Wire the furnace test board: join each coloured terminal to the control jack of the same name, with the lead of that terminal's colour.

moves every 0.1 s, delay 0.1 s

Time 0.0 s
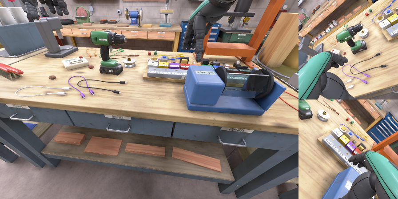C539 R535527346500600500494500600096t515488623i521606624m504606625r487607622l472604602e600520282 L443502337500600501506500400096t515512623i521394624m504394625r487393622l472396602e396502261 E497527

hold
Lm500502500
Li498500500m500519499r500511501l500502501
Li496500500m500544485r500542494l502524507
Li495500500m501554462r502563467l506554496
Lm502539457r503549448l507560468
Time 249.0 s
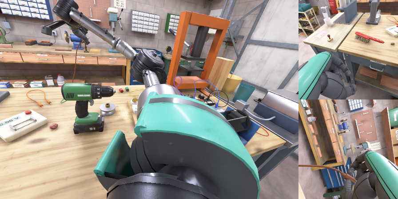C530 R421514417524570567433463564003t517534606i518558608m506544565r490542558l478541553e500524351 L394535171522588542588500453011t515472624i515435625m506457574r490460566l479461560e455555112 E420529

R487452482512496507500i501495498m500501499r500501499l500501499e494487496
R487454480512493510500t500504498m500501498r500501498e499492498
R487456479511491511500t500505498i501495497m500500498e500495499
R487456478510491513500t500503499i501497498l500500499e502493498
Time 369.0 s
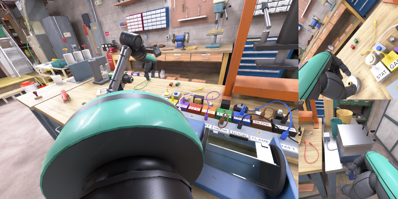C531 R607535170478588543589500546011t515528624i515565625m507543574r490541566l478539559e531534103 L495553397488598518444508418011t515472624i515435625m506457574r490459566l479461560e447571332 E580530

hold
hold
hold
hold
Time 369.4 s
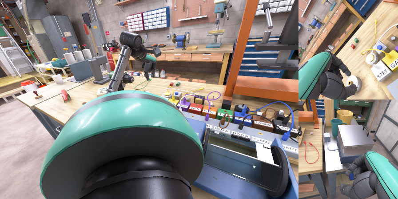C531 R607534170478588543589499546011t515528624i515565625m507543574r490541566l478539559e531534103 L495553396488598518444508418011t515472624i515435625m506457574r490459566l479461560e447571332 E580530

L510500505498497498500
L519501512496494495500
L530502519495492492500
L538503523494490490500
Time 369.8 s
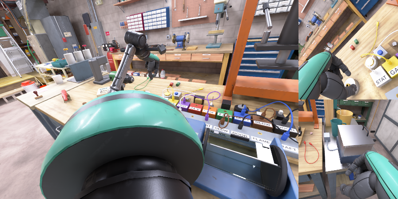C531 R607534170478588543589499546011t515528624i515565625m507543574r490541566l478539559e531534103 L503554401493599512451507413011t515472624i515435625m506457574r490459566l479461560e451568336 E580530

L542503525493489489500
L543502525494488488500
L543502525495487487500e518483516
L542503525495487487500
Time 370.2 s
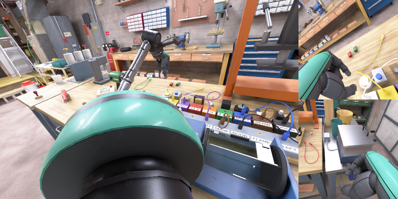C531 R607535170478588543589499546011t515528624i515565625m507543574r490541566l478539559e531534103 L522555411509600503468506405011t515472624i515435625m506457574r490459566l479461560e460561344 E580530

L542504524495488487500
L543504524496488487500
L542505524497487486500
L541506523498487486500
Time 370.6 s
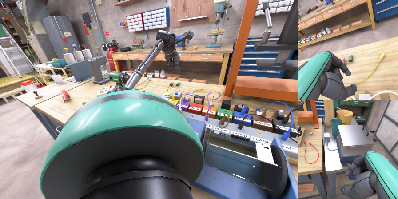C531 R607535170478588543589499546011t515528624i515565625m507543574r490541566l478539559e531534103 L541557422527596499487503401011t515472624i515435625m506457574r490459566l479461560e468554350 E580530

L538510521499487486500
L536515520499487486500
L532521518499488486500
L529526515500488486500
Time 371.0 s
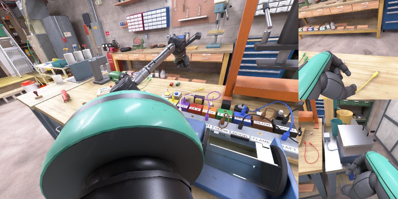C531 R607535170478588543589499546011t515528624i515565625m507543574r490541566l478539559e531534103 L557563431545589505506502400011t515472624i515435625m506457574r490459566l479461560e474548352 E580530

L524534512501487486500e503494502
L520540510501487486500e502497501
L517544508501487487500
L515542507502488487500
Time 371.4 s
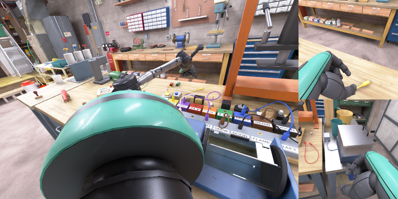C531 R607535170478588543589499546011t515528624i515565625m507543574r490541566l478539559e531534103 L566579436559579516525501403011t515472624i515435625m506457574r490459566l479461560e476546353 E580530

L511535505502491490500
L507525503501494493500
L503513502
L501504500500499499500
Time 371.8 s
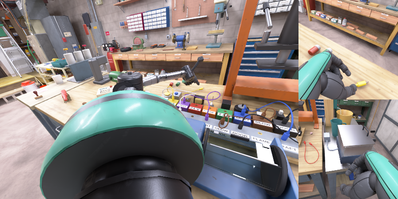C531 R607534170478588543589500546011t515528624i515565625m507543574r490541566l478539559e531534103 L570589438565572524534500406011t515472624i515435625m506457574r490459566l479461560e479544354 E580530

hold
hold
L508509504
L515519509501500501500
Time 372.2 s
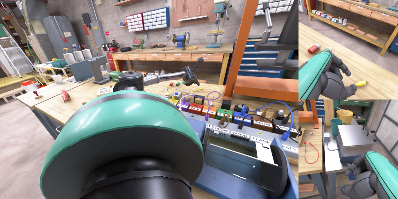C531 R607534170478588543589499546011t515528624i515565625m507543574r490541566l478539559e531534103 L572591439565572524534500406011t515472624i515435625m506457574r490459566l479461560e482542354 E580530

L519525513502500501500
L519528512502500501500
L514524507
L507518502
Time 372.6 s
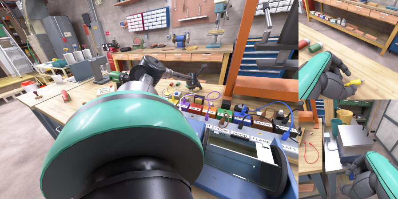C531 R607535170478588543589500546011t515528624i515565625m507543574r490541566l478539559e531534103 L579601444565572526533503406011t515472624i515435625m506457574r490459566l479461560e501534353 E580530

L501512500
L499512500
L500513500t498496499i500504499m500500499r500500499l500500499
Lt498492498i501508498m500500497r500500497l501500497
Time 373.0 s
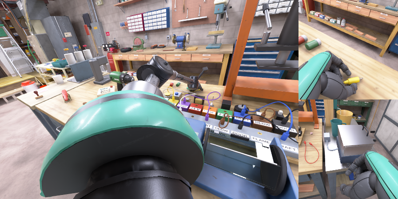C531 R607535170479588543589499546011t515528624i515565625m507543574r490541566l478539559e532534104 L580602445566570527534504406010t518470624i516434625m506457574r490459566l479461559e505535354 E580530

L500512501t498492498i501509498
Lm500500497r500500497l501499497
Lm500500497r500500497
Lt497497499m500500497r500500497l500500498
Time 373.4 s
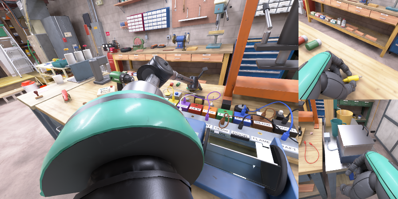C531 R607535170478588543589499546011t515528624i515565625m507543574r490541566l478539559e532534103 L580602445565571527534504406002t519464622i517438624m506457570r490459562l479460556e504535354 E580530

L501510498i499507498m500500497r500500497l500500498
L501508498t498497499m500500497l500500498
L501503499i500508498m500500497r500499497l500499498
L501498499m500500497l500499498
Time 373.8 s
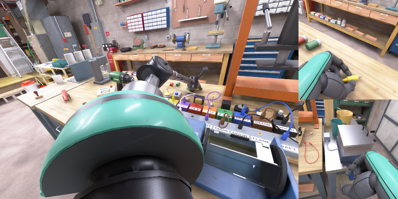C531 R607535170478588543589499546011t515528624i515565625m507543574r490541566l478539559e531534103 L580602444565571527534504406000t517463622i516438624m507457566r490459559l479460553e504534353 E580530

L501492499m500500497
L500487499t499498500i500505499m500499498r499499498l500499499
L499486499t499500500i499501500r499499499
L499488499t499500501i499500501m500499501r500499500l500500501
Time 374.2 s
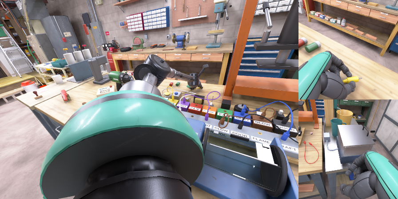C531 R607534170478588543589500546011t515528624i515565625m507543574r490541566l478539559e531534103 L580598444565572526534503406002t516465623i516441624m507456563r490458557l478458551e501533353 E580530

L500493500i500501500m500500502r500500502
L500498500t500499500m500500503l501501502
Lt500497499i500503499
Lr500500501
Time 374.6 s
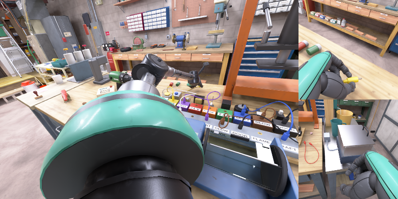C531 R607534170478588543589499546011t515528624i515565625m507543574r490541566l478539559e531534103 L580596444565572526534503406003t515465623i516440624m507456566r490458558l479459553e500532353 E580530

hold
Lt500498500
hold
L499500501
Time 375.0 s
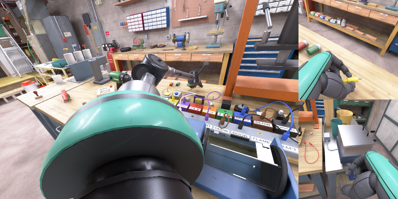C531 R607534170478588543589499546011t515528624i515565625m507543574r490541566l478539559e531534103 L580596444565572526534503406002t515465624i516440624m507456566r490458559l479459554e500532354 E580530

Lm500500501
hold
hold
L499494499500502502500
L498487499499505504500
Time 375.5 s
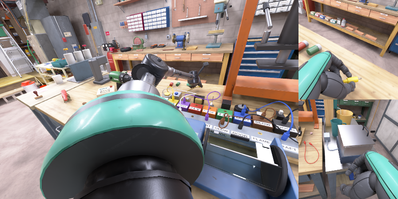C531 R607534170478588543589499546011t515528624i515565625m507543574r490541566l478539559e531534103 L579596444565572526534503406002t515465624i516440624m507456567r490458559l479459554e500532354 E580530

L497481498498509506500
L496478497498511508500
L496477495498512509500
L498475494498513509500
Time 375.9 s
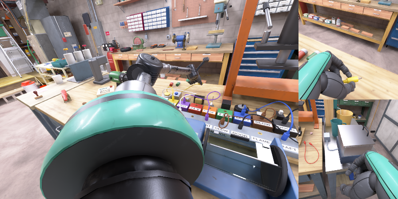C531 R607534170478588543589499546011t515528624i515565625m507543574r490541566l478539559e531534103 L578588442560579515521503402002t515465624i516440624m507456567r490458559l479459554e494531354 E580530

L498475493499514510500
L498476491499514510500
L499477488499515510500
L500477486500515511500
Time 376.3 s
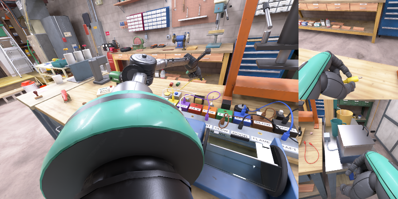C531 R607535170478588543589500546011t515528624i515565625m507543574r490541566l478539559e531534103 L576579438550587502501502400002t515465624i516440624m507456567r490458559l479459554e491530354 E580530

L500477484501515511500
L501478482502515511500
L502479480502515511500
L502479479503515511500i500502500
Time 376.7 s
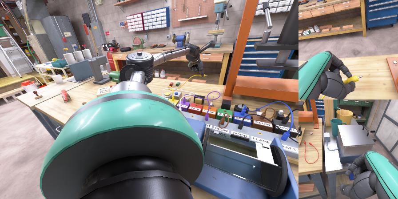C531 R607534170478588543589500546011t515528624i515565625m507543574r490541566l478539559e531534103 L576570431534594494479502402002t515465624i516440624m507456567r490458559l479459554e490527354 E580530

L502479479503515511500
L502480479503515511500t500497499i500503499
L502483481503514510500
L501485484503511508500t500497499i500503499m500500499
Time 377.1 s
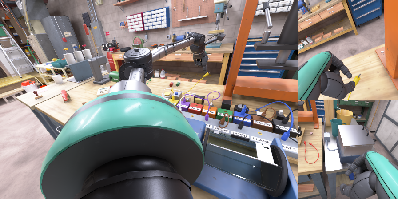C531 R607534170478588543589499546011t515528624i515565625m507543574r490541566l478539559e531534103 L577561422517598493457501410000t515463623i516442624m507456567r490458559l479459554e490524353 E580530

L501489488503508505500t499502502i499497502m499501507r500502507l500502506
L501492492502506503500t500500502i500499502
L500497496501503502500t500499501i500501501
L500499498500501501500t500495500i500505500
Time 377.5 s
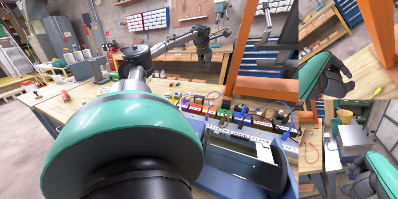C531 R607535170478588543589499546011t515528624i515565625m507543574r490541566l478539559e531534103 L577557418509599495448501415000t515463624i516441625m506457572r490460565l479461558e490523353 E580530

Lt500495500i500505500
Lt500496500i501505500
Lt500497499i500503499
Lt500493498i501507498m500500499r500500499l501499499
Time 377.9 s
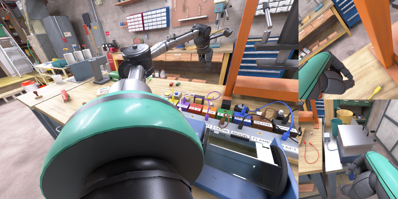C531 R607535170478588543589499546011t515528624i515565625m507543574r490541566l478539559e531534103 L577557417508600495447500415000t515459625i516446626m506457574r490460566l478461560e490522353 E580530

Lt501495498i501504498
Lt500503499i500497499m501500500
Lt500511500i499490500m500500501r500500501l500500501
Lt500513500i499489500
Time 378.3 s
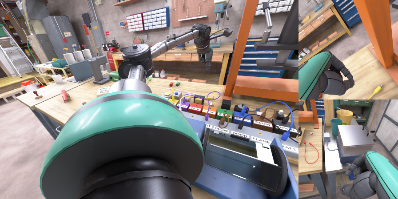C531 R607535170478588543589499546011t515528624i515565625m507543574r490541566l478539559e531534103 L577557417508600495447500415000t515462624i516443625m506457574r490460565l479461559e490522353 E580530

hold
hold
Li499499500
hold
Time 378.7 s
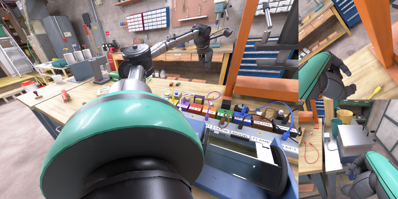C531 R607534170478588543589499546011t515528624i515565625m507543574r490541566l478539559e531534103 L577557417508600495447500415010t515471624i516436625m506457574r490460566l479461560e490522353 E580530

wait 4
L500500499
hold
hold
hold
B498498506
B492492521
B484485539
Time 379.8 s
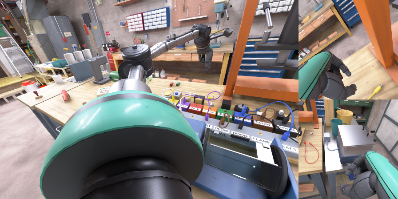C531 R607535169478588542589500546011t515528624i515565625m507543574r490541566l478539559e532534102 L577557417508600495447500415010t515471624i515436625m506457574r490460566l479461560e487522352 E580530

B479480551
L496495497 B477479555
B479481551
B485485539
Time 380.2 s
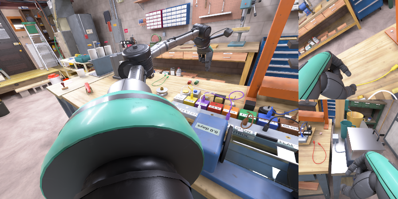C531 R607534170478588543589499546011t515528624i515565625m507543574r490541566l478539559e533534103 L577556417509599495447500415010t515471624i515436625m506457574r490460566l479461560e487522352 E580530

B493492521
hold
hold
hold
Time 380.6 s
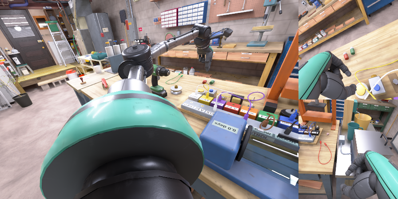C531 R607535170478588543589500546011t515528624i515565625m507543574r490541566l478539559e531534103 L577557417509599495447500415010t515471624i515436625m506457574r490460566l479461560e490522353 E580530

hold
hold
hold
hold
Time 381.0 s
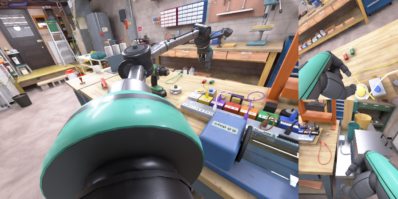C531 R607534170478588543589499546011t515528624i515565625m507543574r490541566l478539559e531534103 L577557417509599495447500415010t515471624i515436625m506457574r490460566l479461560e490522353 E580530

hold
hold
L496501496502502503500t500499500
L491503491505505506500t500496500i501504500
